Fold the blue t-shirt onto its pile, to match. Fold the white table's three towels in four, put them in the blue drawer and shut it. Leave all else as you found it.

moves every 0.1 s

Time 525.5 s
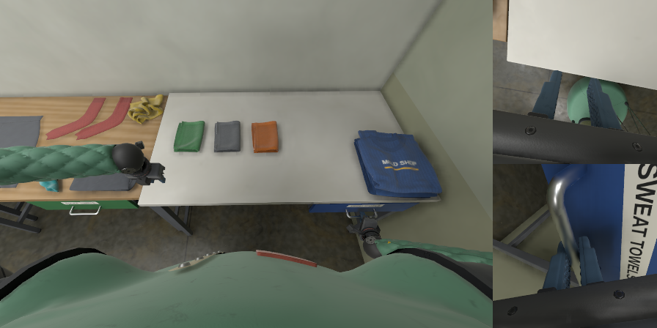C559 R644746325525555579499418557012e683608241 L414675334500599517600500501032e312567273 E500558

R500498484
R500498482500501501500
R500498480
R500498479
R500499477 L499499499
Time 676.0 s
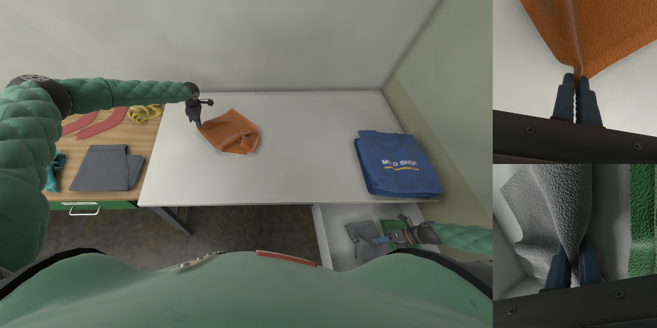C559 R648746292439579499579561501010e690585245 L434704433500600500501500400005e370585343 E500558

R511500499
R508499499
R504499499
hold
hold
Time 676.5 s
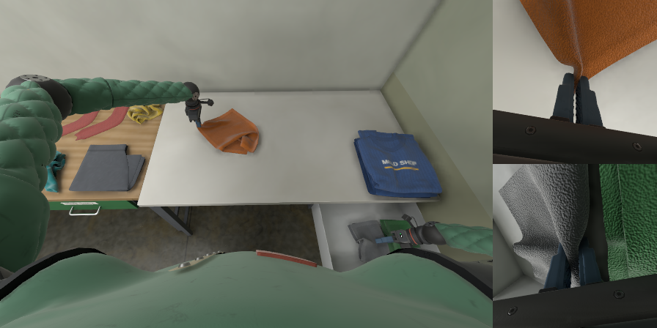C559 R652746292439579499579561501010e690586244 L434704433500600500501500400005e370585343 E500558

hold
R497497499500500500517
R494495499
hold
R498497499
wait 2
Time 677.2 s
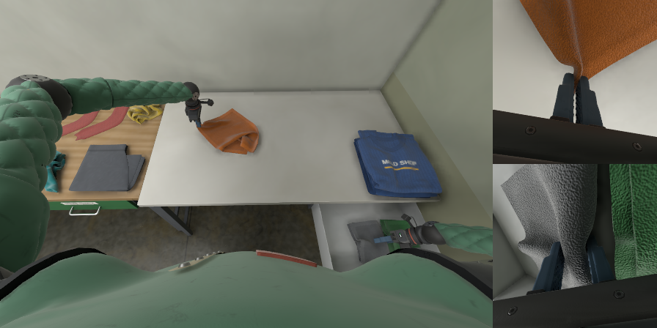C559 R650745292439579499579561501027e690585244 L434704433500600500501500400005e370585343 E500558

hold
R503495499
R508490499
R513484499
R515480499501500500503
R513477500501500499500
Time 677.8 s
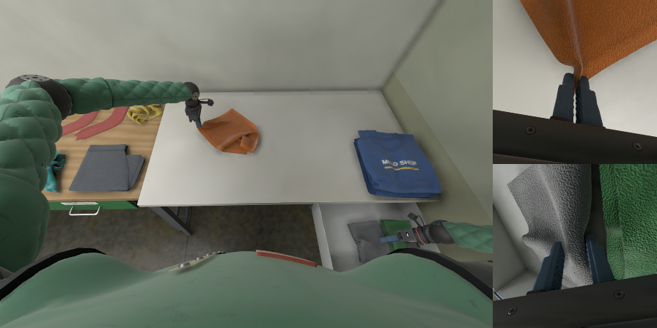C559 R655740292439579500579561501027e692580243 L434704433500600500501500400005e370585343 E500558

R509475500500500497504
R502475500500500492500
R497475500500500487500
R493475503500500485500
R491478503500500485500
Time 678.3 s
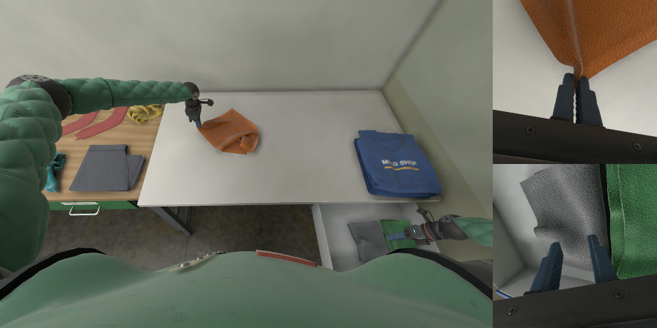C559 R657728293452588500588548501031e694565240 L434704433500600500501500400005e370585343 E500558

R488482504500500485500
R488486504500500486500
R485488506500500486500
R482490507500500486500
R478493508500500487500
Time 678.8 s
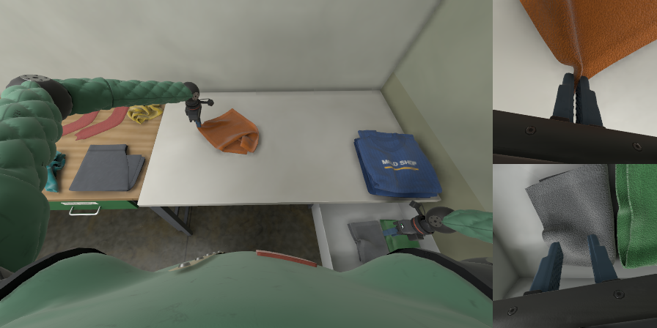C559 R649721296476597500597524501031e695559238 L434704433500600500501500400005e370585343 E500558

R477495508500500489500
R480496507500501491500
R484497505500501493500
R491499502501500496500
R496499500
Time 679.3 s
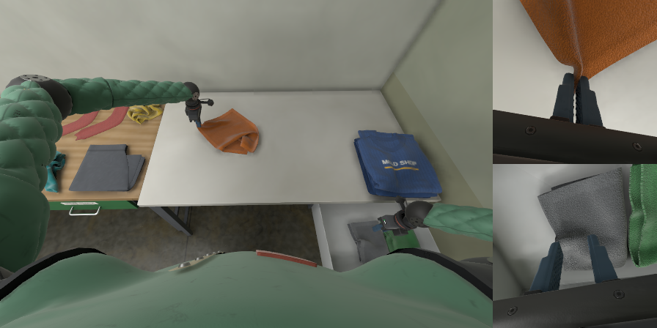C559 R641720300491600500600509501031e695564240 L435704433500600500501500400005e370585343 E500558

hold
R499498499
hold
R495492501
R491484503500500499503
R484473505
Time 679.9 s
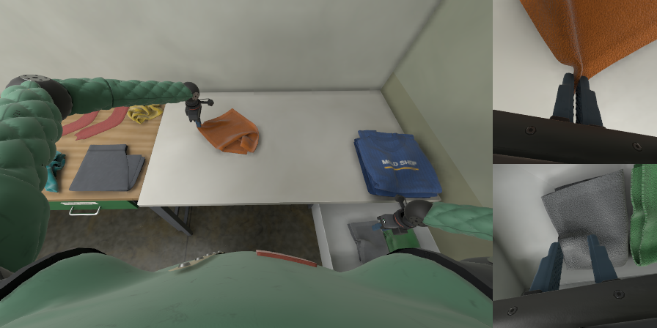C559 R639717300491600501600509501031e695563240 L434704433500600500501500400005e370585343 E500558

R478465507499500499500
R475460510499500499500
R474459512500500499500
R471462513500500498500
R468466516
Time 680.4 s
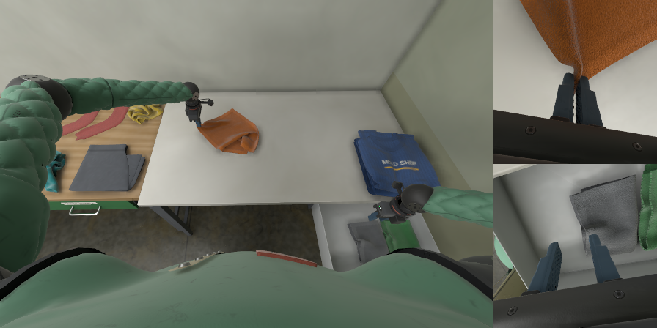C559 R627698306494600500600506501034e695557239 L435704433500600500501500400005e370585343 E500558

R465474519500501499500
R462482522500503499500
R460489524500505499500e494535527
R460491525500506499500e492536531
R459491528500507499500
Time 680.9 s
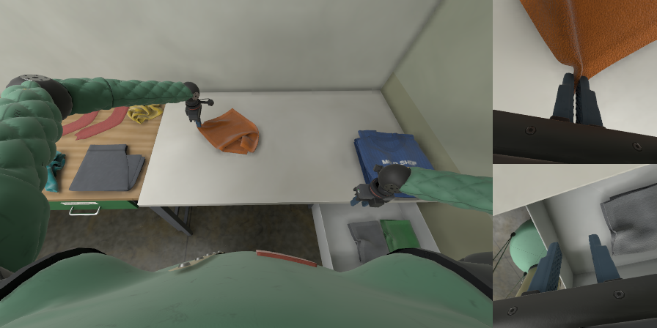C559 R607689318496600500600504494034e693569249 L435704433500600500501500400005e370585343 E500558

R460493527500507499500
R461493528500506500500
R461493529500506500503
R462494530500506499500
R462495531500506499500
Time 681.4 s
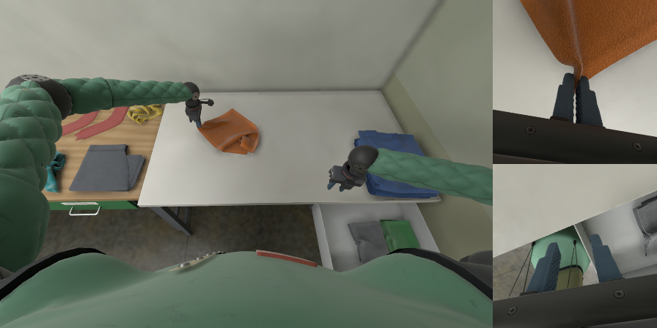C559 R587686333497600500598503483037e686588265 L435704432500600500501500400005e370585343 E500558

R462495531500506499500
R463495532500505499500e475531541
R464496532500505500500e472528542
R465495532501505500500
R465495533501506499500
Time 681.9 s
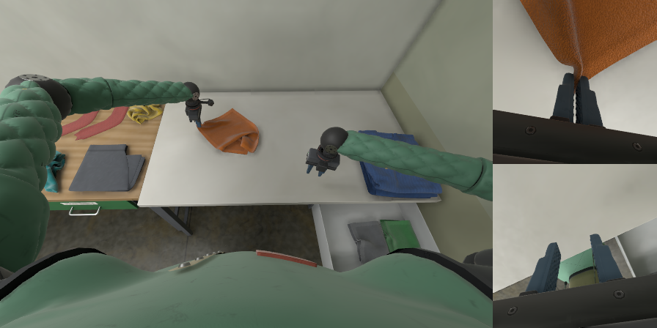C559 R568684350498600500596502473037e674603283 L435704432500600500501500400005e371585342 E500558

R464496534500506499500
R464497534500505499500
R466497533500505500500
R466497533500505500500
R466497535501505500500e463514538
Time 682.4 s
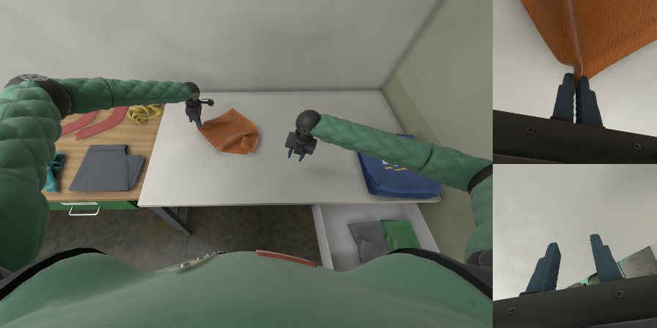C559 R550683368498600499593501463037e658614301 L435704432500600500501500400005e371585342 E500558

R466497535501504499500
R467497535501504499500
R467498535500504499500
R468498536500505500500
R468498535500505500500
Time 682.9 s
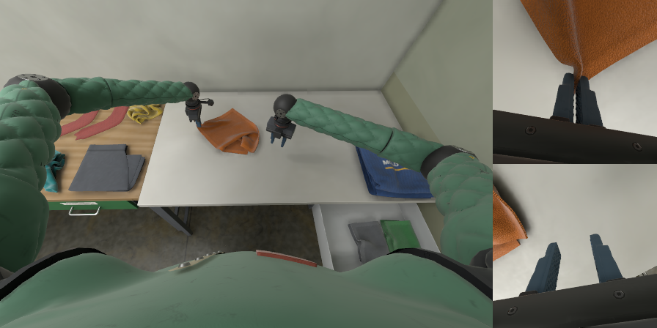C559 R533683387500600499590500456037e639620318 L435704432500600500501500400005e371584342 E500558

R469498535501504500500
R473498530501503499500e462502527
R479498523501503500500e469500522
R488499513
hold
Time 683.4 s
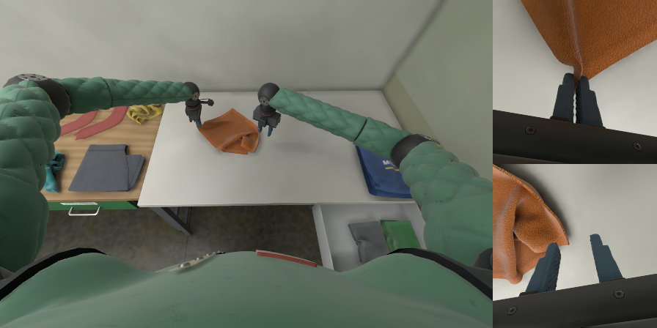C559 R521683401500600499587500451037e625621328 L436704431500600500501500400005e371584341 E500558

hold
R502498498500500500500
hold
hold
L500499498 B501500500
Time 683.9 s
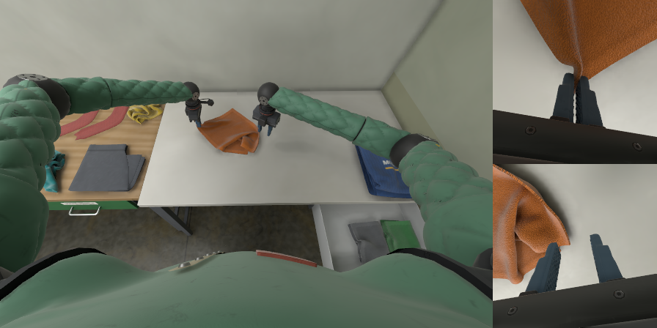C559 R521683401500600499587500451037e624621328 L435704431500600500501500400005e371584341 E500558

L500498495 B504500500
L500498493 B506500500
L501499491 B508500500
L501499489 B510500500
L500498487 B511500500
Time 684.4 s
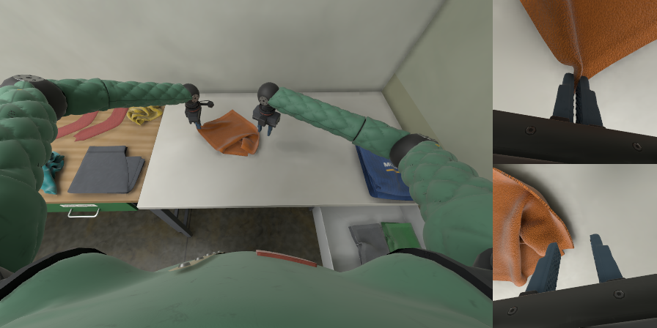C559 R521683402500600499587500451037e624621328 L436704428500600500501500400005e369584340 E500558

L500498486 B513500500
L500498484 B514500500
L501498483 B515500500
L501498482e499501499 B516500500
L500498483e499500499 B517500500
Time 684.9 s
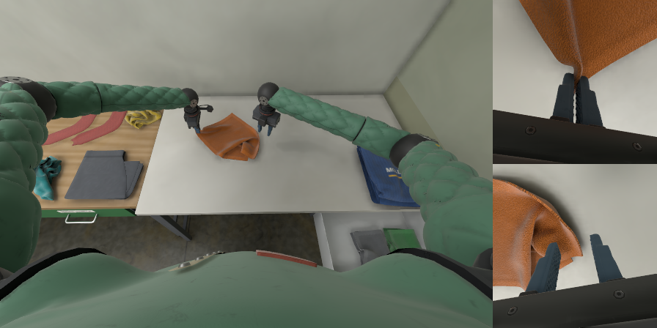C559 R521683402500600499587500451037e624621328 L436704420500600500501500400005e364583337 E500558

L501498483e499503498 B517500500
L501499482e499503498 B516500500
L500499483 B515500500
L500498484 B514500500
L501497485 B513500500
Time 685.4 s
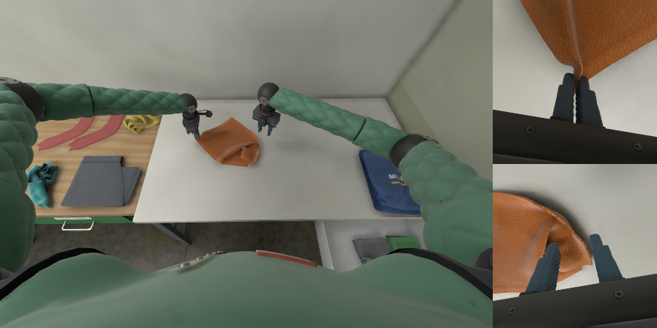C559 R521683401500600499587500451037e624621328 L435704412500600500501500400005e359582334 E500558

L501497487 B512500500
L501498489 B510500500
L501499491 B508500500
L501499493 B506500500
L500498495 B504500500
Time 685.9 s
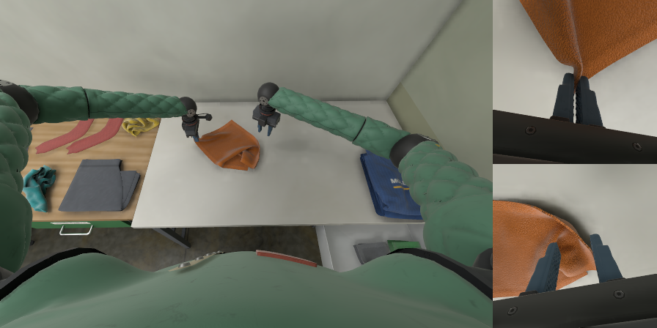C559 R521683401500600499587500451037e624621328 L436704407500600500501500400005e357581332 E500558

hold
hold
hold
R496501504500501500500
R489504511500502500500
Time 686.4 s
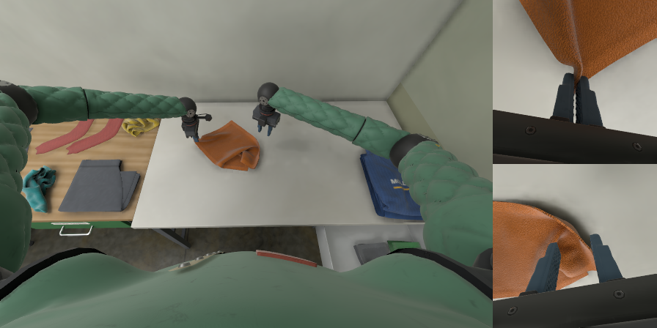C559 R520683402500600500587500450037e623621329 L436704407500600500501500400005e357581332 E500558

R482507519500503500500
R477509523500504500500
R474511525500505500500
R474510525501505500500
R475510525501505500500
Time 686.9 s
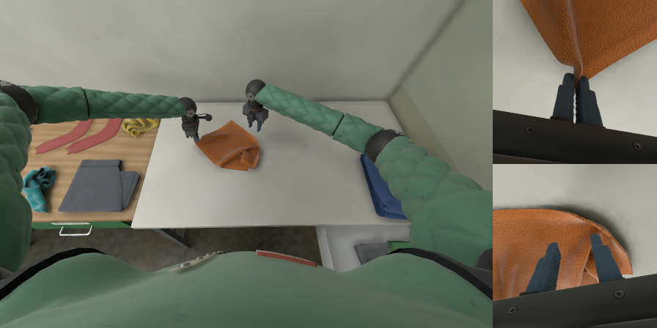C559 R508689414500600499583499444037e607624335 L436704407500600500501500400005e357581332 E500558

R476509525501505500500e458499517
R476509525501505500500
R476509526501505500500
R475510525501505501500
R474510526501504501500
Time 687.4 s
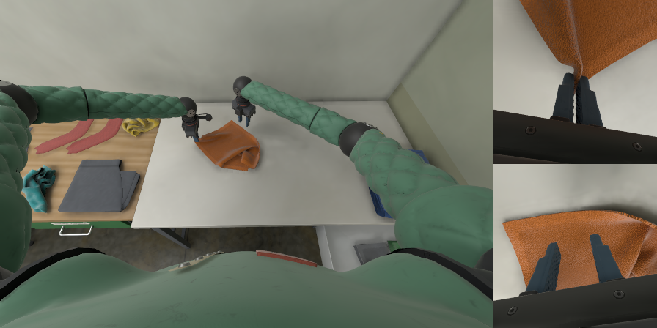C559 R495694428500600499577499437037e588623342 L436704406500600500501500400005e357581332 E500558

R475510526501504500500
R475509525501505500503
R475509525501505500500
R476510524501505500500
R480507519501504500500
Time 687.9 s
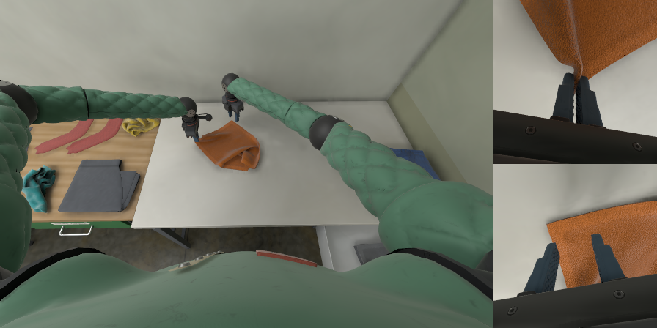C559 R481701442500600499572500430040e563621346 L436704406500600500501500400005e358581332 E500558

R487504513
R493501507
hold
hold
hold
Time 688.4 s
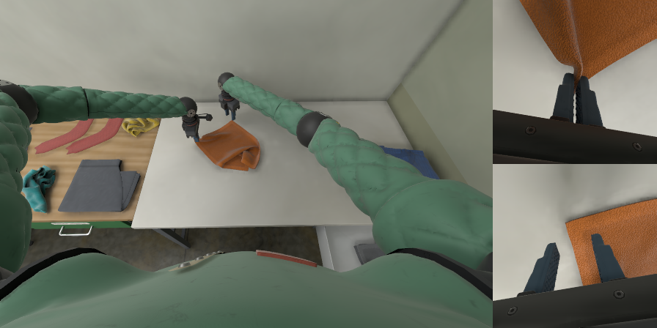C559 R478702446500600500570500429040e555619347 L437704406500600500501500400005e358581332 E500558

R501501498500501500500
R501505498499501500500
R501509498499500499500
R501512498499500499500
R501513497498500499500
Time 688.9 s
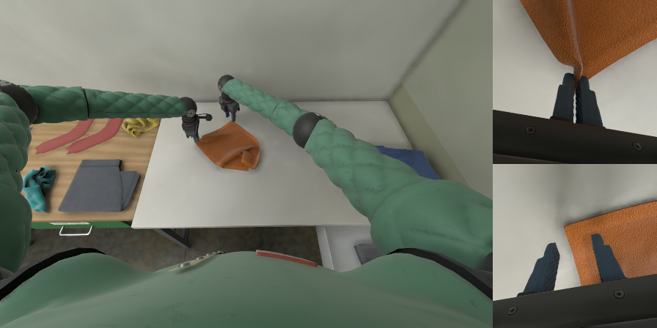C559 R477707446501600498570498429040e551619347 L436704406500600500501500400005e358581332 E500558

R502512496498501498500
R502509496
R502506497
R503502498500500500500
hold
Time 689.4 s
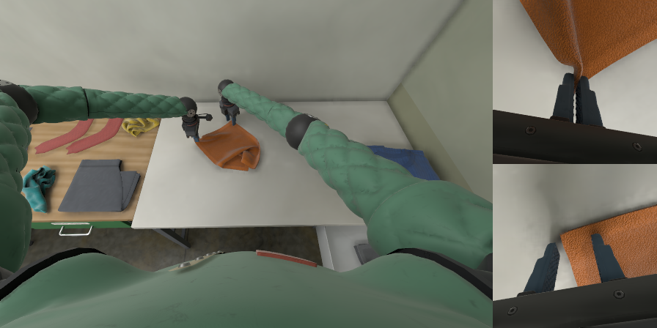C559 R478712445503600496569495428040e546619346 L437704406500600500501500400005e358581332 E500558

hold
hold
R501498498
R501500498
hold
R501500497
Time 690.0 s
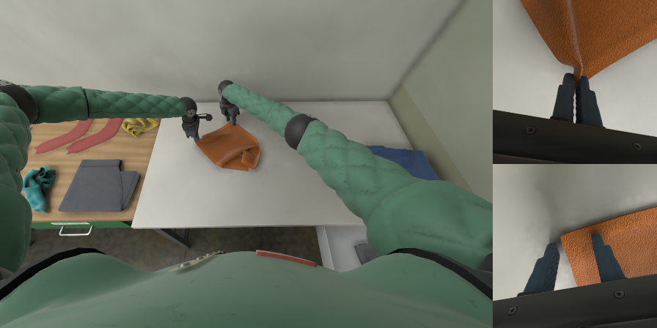C559 R478713445503600496569495428040e546619346 L437704406500600500501500400005e358581332 E500558

hold
R502500498
hold
R501499498500500500493
R502498497
